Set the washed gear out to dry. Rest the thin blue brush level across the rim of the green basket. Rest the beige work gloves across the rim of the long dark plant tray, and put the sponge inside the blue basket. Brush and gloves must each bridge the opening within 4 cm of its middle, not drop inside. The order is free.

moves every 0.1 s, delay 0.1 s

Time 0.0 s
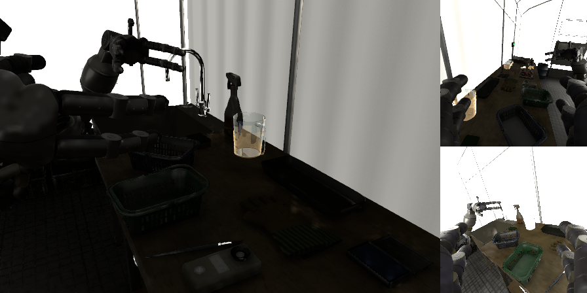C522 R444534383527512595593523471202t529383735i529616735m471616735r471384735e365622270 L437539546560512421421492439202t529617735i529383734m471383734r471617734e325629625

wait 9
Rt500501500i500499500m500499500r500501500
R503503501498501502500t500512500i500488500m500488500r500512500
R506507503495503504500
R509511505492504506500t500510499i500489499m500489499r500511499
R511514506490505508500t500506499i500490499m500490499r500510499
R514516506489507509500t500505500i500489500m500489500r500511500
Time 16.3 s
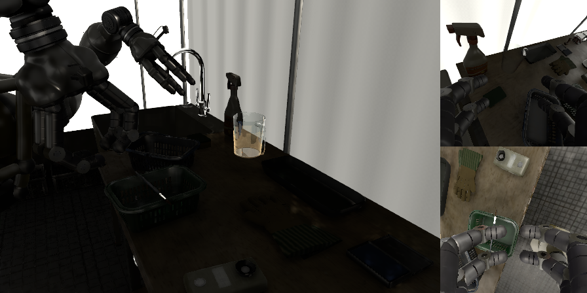C522 R437569405529595511437528427025t529475710i529525711m471525711r471475711e377522290 L462563557569568476492474404118t529573735i529429735m471429735r471571735e327577637

R479475464497493498500 L518515505504486513500t500498500i500503500m500503500r500497500e537457503
R483481470498495499500 L518514505504487512500t500487499i500510499m500510499r500489499
R487486477498496499500 L518515505504487513500t500499500i500491500m500491500r500509500
R494494488 L518515505504487513500
R499498497 L519515506504487512500
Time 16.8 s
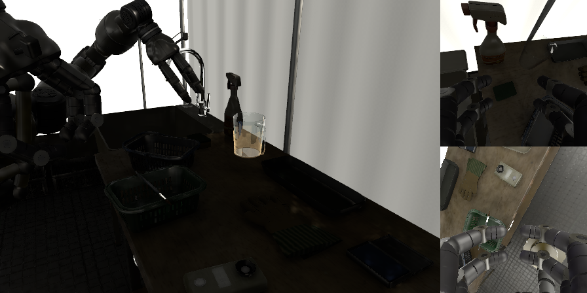C522 R428558388534593512448530420025t529475710i529525711m471525711r471475711e365521274 L471572561554584496522482404105t529567734i529436734m471436734r471564734e347554638

L519515506504488512500t500502500
L518516506504488512500
L518520505504488512500
L518526505503488511500
L513533504503491508500e526495494
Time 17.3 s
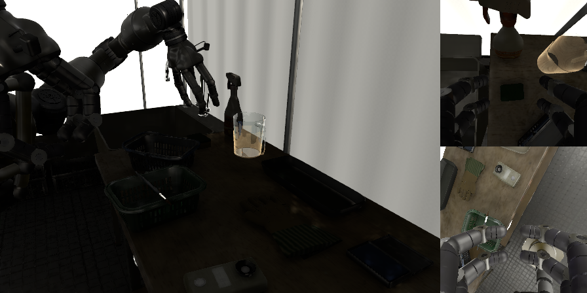C522 R428558388533594511447528420025t529475710i529525711m471525711r471475711e365521275 L480582565531594512547495412114t529570735i529430734m471430734r471570734e374544635

L506536502502496504500e505493497
L501529500e494496500
L500521500
L499511500
hold
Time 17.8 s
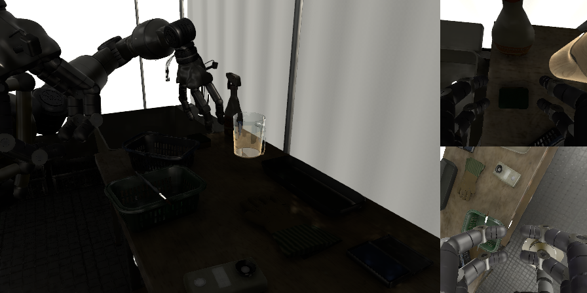C522 R428558388533594511447528420025t529475710i529525711m471525711r471475711e365521274 L483598566524596516553501415114t529570735i529430734m471430734r471570734e380542633

hold
hold
L501507500
L500515499
L500522499
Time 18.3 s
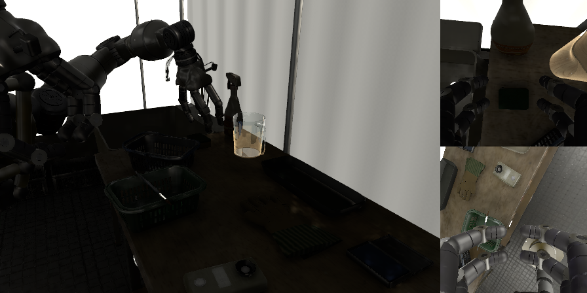C522 R428558388533594511447528420025t529475710i529525711m471525711r471475711e365521274 L483600566525596515553500415114t529570735i529430734m471430734r471570734e379542633

L499527499
L499528499
L500525499
L500520499
L500514500
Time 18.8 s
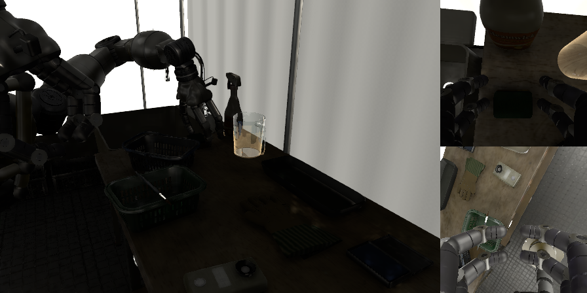C522 R428558388533594511447528420025t529475710i529525711m471525711r471475711e365521274 L483614566525596516553500415114t529570735i529430734m471430734r471570734e377542634

L499506500
L499501500
hold
hold
Lt500494500i500506500m500506500r500494500
Lt500488500i500512500m500512500r500488500
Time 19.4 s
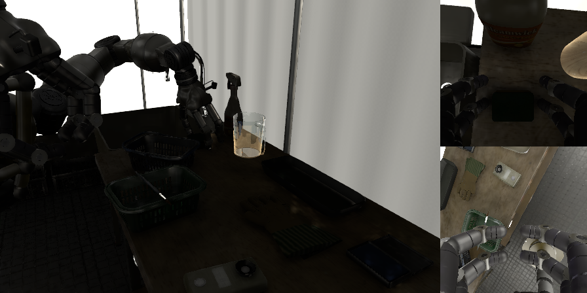C522 R428558388533594511447528420025t529475710i529525711m471525711r471475711e365521274 L483617566525596515553500415114t529570735i529430734m471430734r471570734e376541634

Lt500488500i500512500m500512500r500488500
Lt500488500i500512500m500512500r500488500
Lt500498500i500503500m500504500r500497500
Lt500495499i500508499m500509499r500491499
Lt500499500i500501500m500501500r500498500
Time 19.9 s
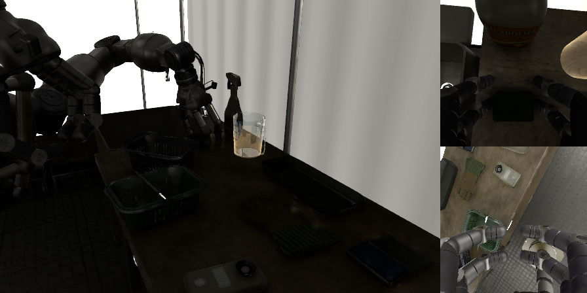C522 R428558388533594511447528420025t529475710i529525711m471525711r471475711e365521274 L483617566525596515553500415085t529555735i529444734m471443734r471557734e376541634

Lt500495499i500506499m500506499r500493499
Lt500499500i500500501m500503500r500497500
Lt500497500i500505500m500506500r500494500
Lt500501501i500499501m500503501r500497501
Lt500497500i500504500m500505500r500495500
Lt500501500i500498500m500503500r500498500
Lt500501500i500498500r500497499
hold
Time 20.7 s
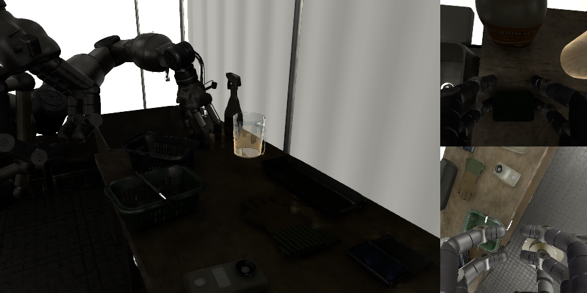C522 R428558388533594511447528420025t529475710i529525711m471525711r471475711e365521274 L483617566525596515553500415074t529550734i529450734m471446735r471554735e376541634

L500499500m500504499r500496499
L500491500
L500480500
L500467500m500504499r500496500e505504500
L500458500
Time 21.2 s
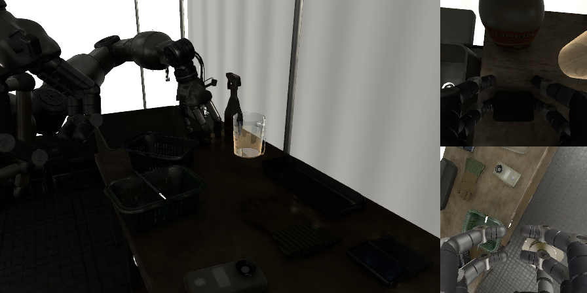C522 R428558388533594511447528420025t529475710i529525711m471525711r471475711e365521275 L483612566525596515553500415078t529552734i529448734m471446735r471554734e376541634

L499452497500499500500m500504500r500495500
L496451492500497501500m500504500
L488465479500493502500
L481484467500488502500
L480495467500488502500m500505499r500495499e536506492
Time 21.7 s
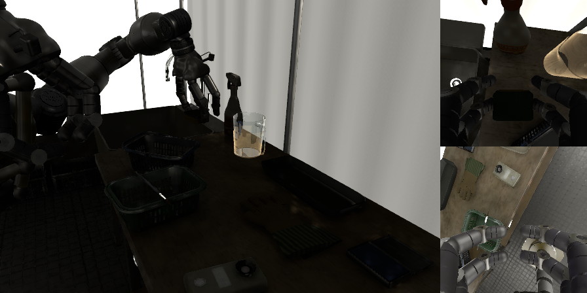C522 R428558388533594511447528420025t529475710i529525711m471525711r471475711e365521275 L480589561524596515557499418078t529552734i529448734m471447735r471553735e384543632

L484499474499492502500e532512493
L487501479499493502500e524504493
L488502480499493503500m500505500e508481492
L486500476498493503500e493457489
L482498471498491502500e489448486
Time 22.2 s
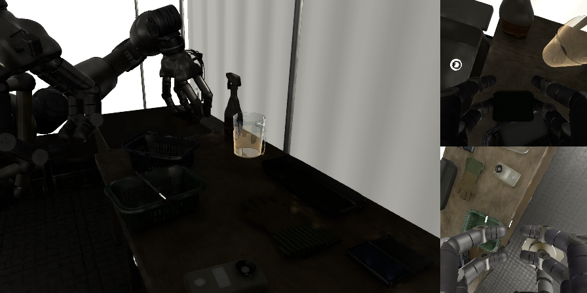C522 R428558389532594511447528420025t529475710i529525711m471525711r471475711e365521275 L471587547520596519571499429078t529552734i529448734m471448734r471552735e396541628

L481498469497490502500e494455483
L479499465496489502500
L475498460496487502500
L472498455496486502500
L472501455495486502500m500504499
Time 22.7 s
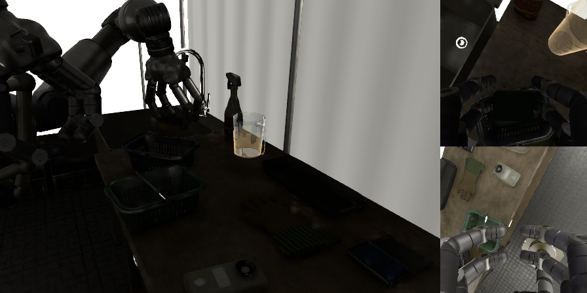C522 R428558389532594511447528420025t529475710i529525711m471525711r471475711e365521275 L459586529514597522584500446078t529552734i529448734m471448735r471552734e393510615

L478508465495489502500
L487517481496494502500
L495519492496497502500
L499511498
L500503500
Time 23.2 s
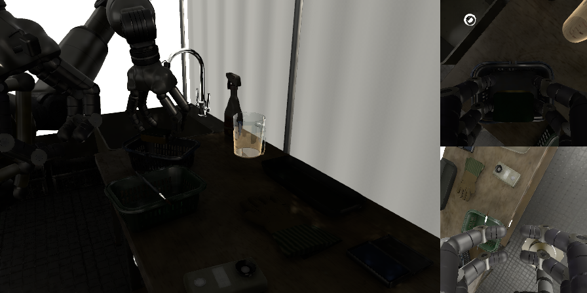C522 R428558388532594511447528420025t529475710i529525711m471525711r471475711e365521275 L449592513509597522592500461078t529552734i529448734m471448735r471552734e395495602

hold
L500500499r500496499
L500504500m500503499
L500511502499500500500
L500521503r500497500
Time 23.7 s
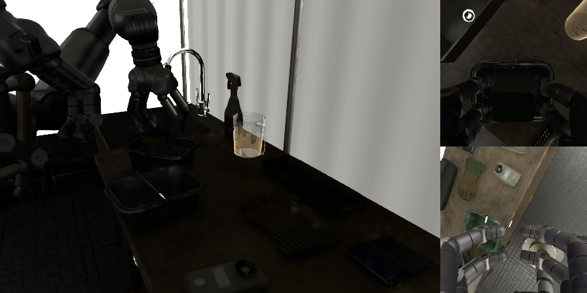C522 R428558388533594511447528420025t529475710i529525711m471525711r471475711e365521275 L449593513508598520592500461078t529552734i529448734m471448734r471552734e395497604

L501531503499501501500
L500536501m500504500
L500536500
L500530500
L499521500
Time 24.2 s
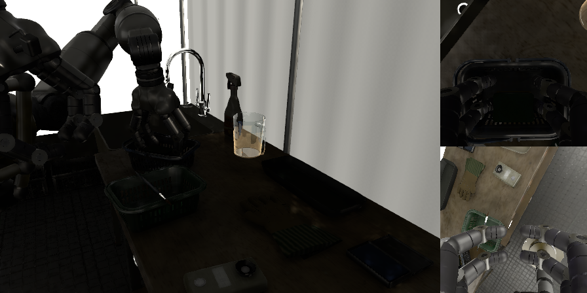C522 R428558388533594511447528420025t529475710i529525711m471525711r471475711e365521275 L449610514507598519592501461078t529552734i529448734m471447734r471553735e401502606

L499513500499500499500
L500505500
hold
hold
Lr500496499
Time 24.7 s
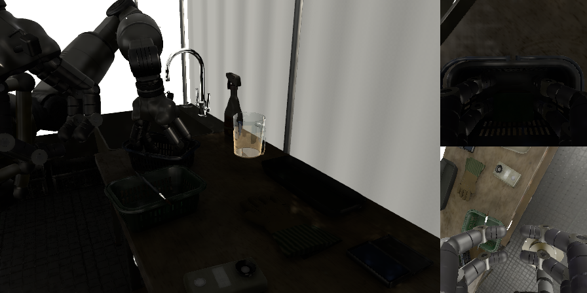C522 R428558388533594511447528420025t529475710i529525711m471525711r471475711e365521275 L449616514508598518592500461078t529552734i529448734m471447735r471553735e404504606

Lt500511500i500489500m500493500r500507500
Lt500514500i500486500m500487500r500513500
Lm500486500r500514500
hold
Lm500497500r500503500
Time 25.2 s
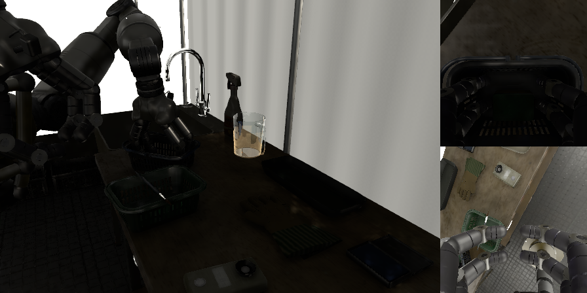C522 R428558388533594511447528420025t529475710i529525711m471525711r471475711e365521275 L449616514508598518592500461104t529565734i529435734m471435735r471566735e403504606

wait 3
L500496500
L499487500
L499475500
L500464500
L501455500
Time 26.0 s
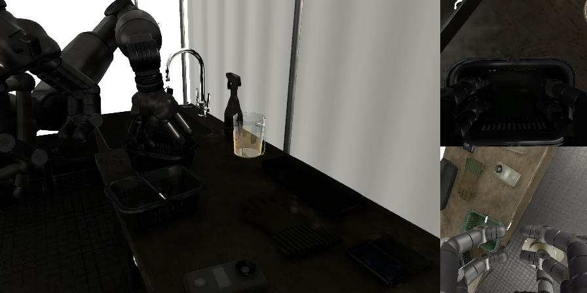C522 R428558388533594511447528420025t529475710i529525711m471525711r471475711e365521274 L449610514508598518592499461106t529566734i529434734m471434735r471567735e401503607

L500450500500498501500e485487497
L499451499500495500500e485486495
L498459497498489500500e484483493
L496465496497484500500e483483492
L496471497497482500500
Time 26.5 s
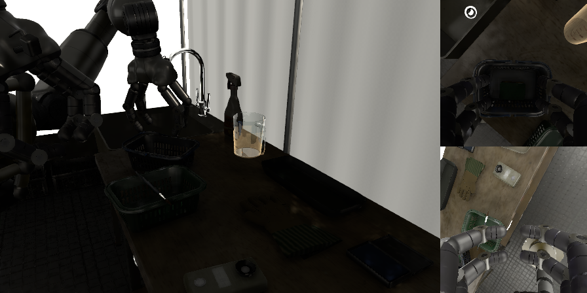C522 R428558388532594511447528420025t529475710i529525711m471525711r471475711e365521274 L448585513508598516595498468106t529566734i529434734m471434735r471567735e391497606

L495475497497482500500
L496475496496482500500
L495475496496482500500
L495477497496483500500
L497480497496485499500
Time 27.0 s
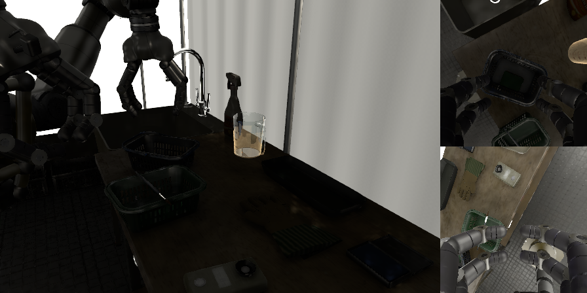C522 R428558388533594511447528420025t529475710i529525711m471525711r471475711e365521274 L445570511503599510600496503106t529566734i529434734m471434735r471567735e381490603

L497484498497489499500
L498488498498492500500
hold
L500500500
hold
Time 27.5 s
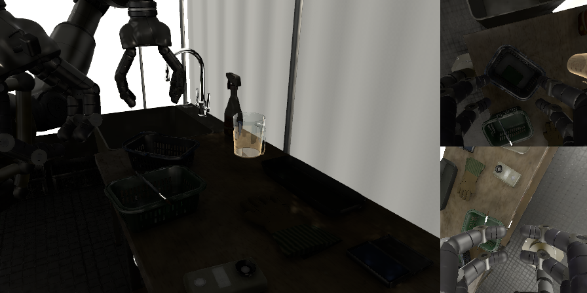C522 R428558388533594511447528420025t529475710i529525711m471525711r471475711e365521274 L444562510503600506597496523106t529566734i529434734m471434735r471567735e375487602

hold
hold
hold
L501500501
L502500502499499500500
L502500503498498500500
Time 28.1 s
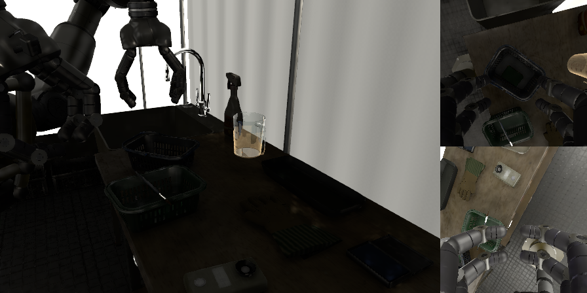C522 R428558388533594511447528420025t529475710i529525711m471525711r471475711e365521274 L444562510503600506597496523106t529566734i529434734m471434735r471567735e375487602

L503500504498498500500
L503499505498498499500
L504499505497498499500
L504500506497498499500
L505500507497497500500
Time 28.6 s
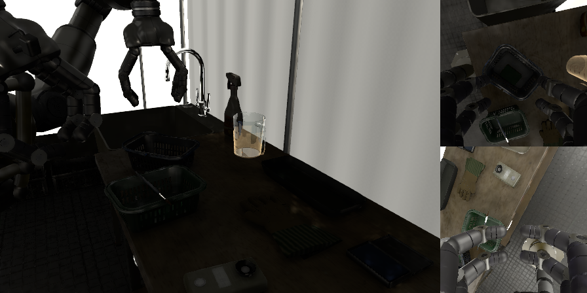C522 R428558388533594511447528420025t529475710i529525711m471525711r471475711e365521274 L446562512503600501596497527106t529566734i529434734m471434735r471567735e374491606

L506500507496497500500
L506501508496497499500
L507501509496496499500
L507501509495496499500
L508502509495496499500
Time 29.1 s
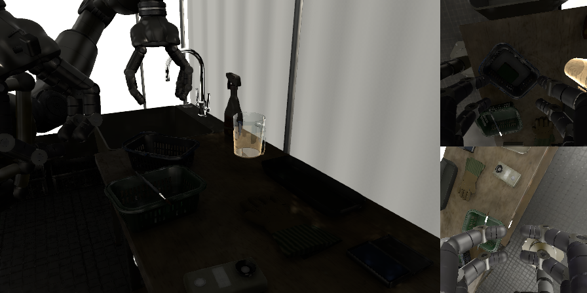C522 R428558388533594511447528420025t529475710i529525711m471525711r471475711e365521274 L450562516504600492594499533106t529566734i529434734m471434735r471567735e374498612

L508503509495496500500
L509503508494496500500
L510504508494496500500e502524515
L510505509494496500500e503525514
L510505508494496500500e503525514
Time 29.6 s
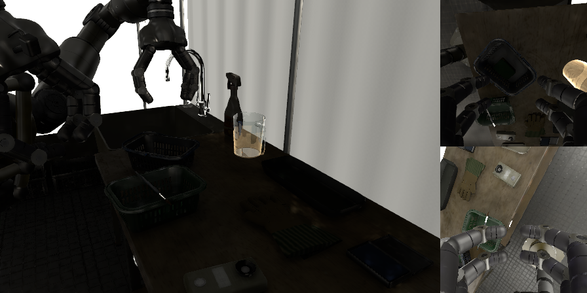C522 R428558388533594512447528420025t529475710i529525711m471525711r471475711e365521274 L455564520505598480592504540106t529566734i529434734m471434735r471567735e374510621

L510505506494496500500e504524513
L511507506494496500500e505525512
L512508505493497500500e506527511
L513508503493497501500e508527510
L513508502494497501500e511527508
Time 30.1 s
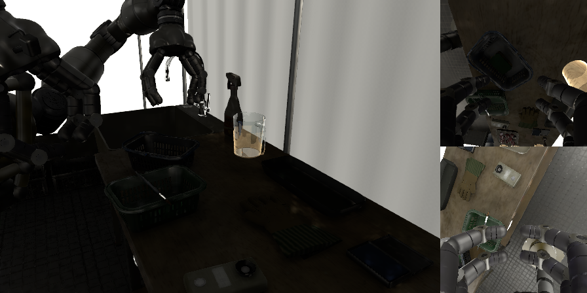C522 R428558388533594511447528420025t529475710i529525711m471525711r471475711e365521274 L461568523506594467588511545106t529566734i529434734m471434735r471567735e376526628

L513509500494497501500e512529508
L514510498494497501500e513529507
L514510496494498501500e515527505
L514510494494498502500e517529504
L515510492494498502500e518529503
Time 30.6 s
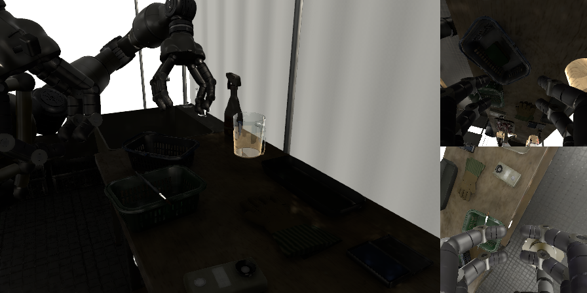C522 R428558388533594511447528420025t529475710i529525711m471525711r471475711e365521274 L469573522505589455586520548106t529566734i529434734m471434735r471567735e383543632

L515511490494499502500e520528501
L515510487494499502500e522527499
L515509485495499501500e524528497
L515508483495500501500e524523495
L514508481496500502500e525522494
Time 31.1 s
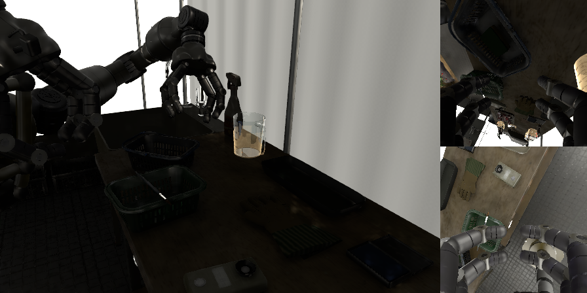C522 R428558388533594511447528420025t529475710i529525711m471525711r471475711e365521274 L477578514502583444584529546106t529566734i529434734m471434735r471567735e395558632

L514508479496500502500e528520491
L513507477496501502500e526518491
L513506475496501501500e527515489
L513505473497501501500
L512504472498501501500
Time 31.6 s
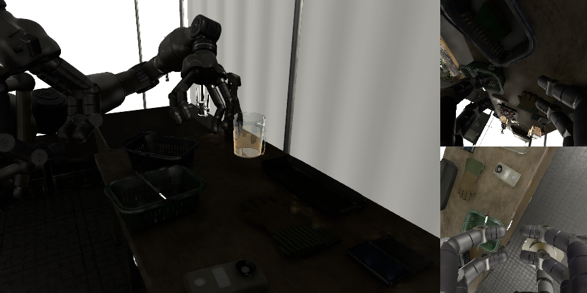C522 R428558388533594511447528420025t529475710i529525711m471525711r471475711e365521275 L484581501498579438583536542106t529566734i529434734m471434735r471567735e410569627

L511503471498502501500e527509485
Re499499499 L509502470498502500500e524504485
L508501470499501500500e523502484
L508499466499501500500e527501481
Re499499499 L508499467500502500500e525497482
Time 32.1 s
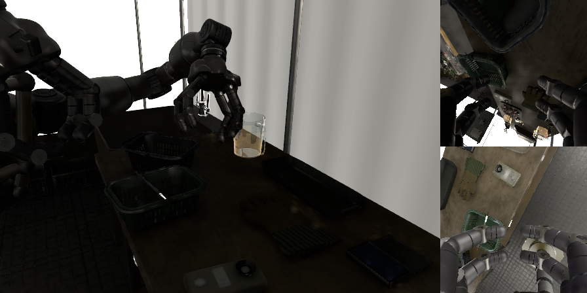C522 R428558389533594511447528420025t529475710i529525711m471525711r471475711e365521275 L489582485494577436584539539106t529566734i529434734m471434735r471567735e426574619

L506500470500502500500e522496482
L505498470500502499500e521495482
L505498471500501499500e519493483
L504497471501501499500e518491483
L503497472501501499500e518490482
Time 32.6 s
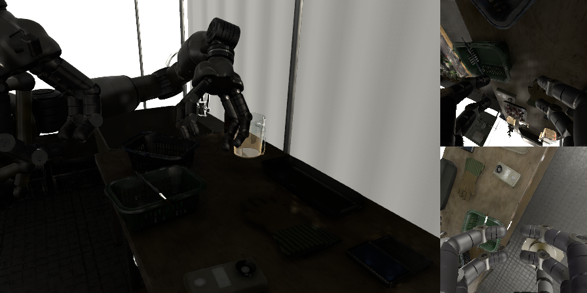C522 R428558388532594511447528420025t529475710i529525711m471525711r471475711e365520275 L493582468491578438585539536106t529566734i529434734m471434735r471567735e440571607

L503497473502501498500e517489482
L503497474502501498500e515486483
L502496475502501498500e513487485
L501496477502500498500e513487483
L501497478502500498500e511484484
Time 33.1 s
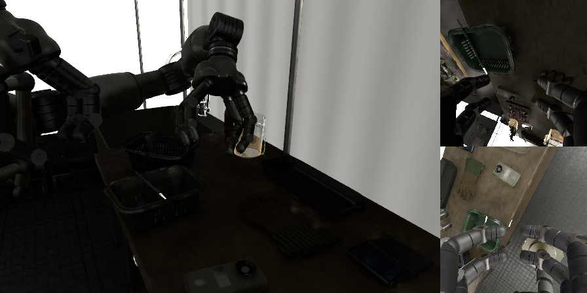C522 R428558388533594511447528420025t529475710i529525711m471525711r471475711e365520275 L494580453491581442587535535106t529566734i529434734m471434735r471567735e450564596

L501496479502501498500e509484486
L501495481502501497500e509487486
L501497482502500497500e508486486
L501497483502499498500e506485488
L500496485502500498500e505486489
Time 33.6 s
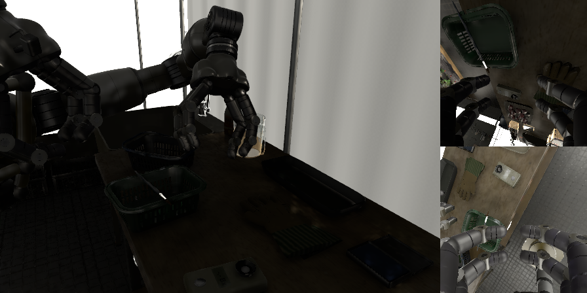C522 R428558388532594511447528420025t529475710i529525711m471525711r471475711e364520275 L495578443493584446588530536106t529566734i529434734m471434735r471567735e456556587

L500496487502500497500e504487490
L501497488502500497500e503487491
L501497489502500498500e503488491
L500497490502500498500e503489491
L500498491502499498500e503490491
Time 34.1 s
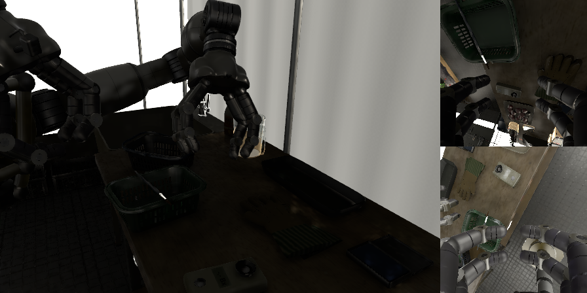C522 R428558388532594511447528420025t529475710i529525711m471525711r471475711e365520275 L495577436496587450590525537106t529566734i529434734m471434735r471567735e459548581

L500498492e501491494
L501498494501500498500e501493495
L501498496e500492496
L500498496501500499500e500493497
L500499497
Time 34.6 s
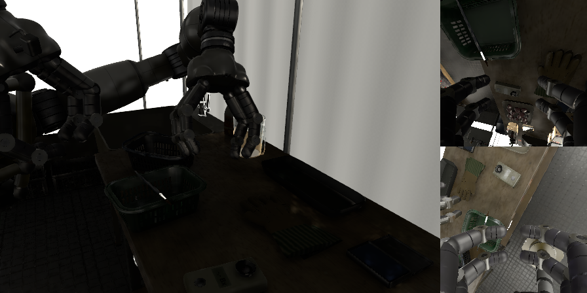C522 R428558388533594511447528420025t529475710i529525711m471525711r471475711e364520275 L495576433499588453590522538106t529566734i529434734m471434735r471567735e460543577

L501500498
L501500499
hold
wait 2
L507502499503499500500t500509500i500491500m500492500r500508500
L516505497506499500500t500520500i500479500m500480500r500520500
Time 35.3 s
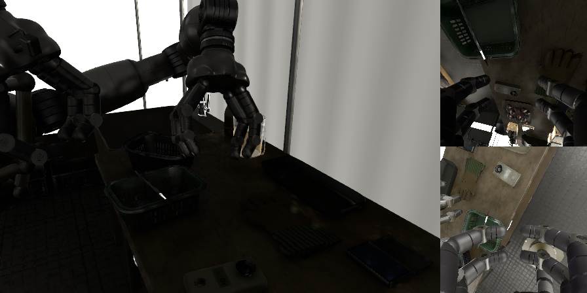C522 R428558388533594511447528420025t529475710i529525711m471525711r471475711e364520274 L496576432499588453590521538106t529566734i529434734m471434735r471567735e460542576

L525508495510500500500t500526500i500469500m500470500r500530500
L532511494513499499500t500523500i500476500m500476500r500524500
L539513492516498499500t500513499
L542515491517498499500t500506500e515479443
L544517491518498498500
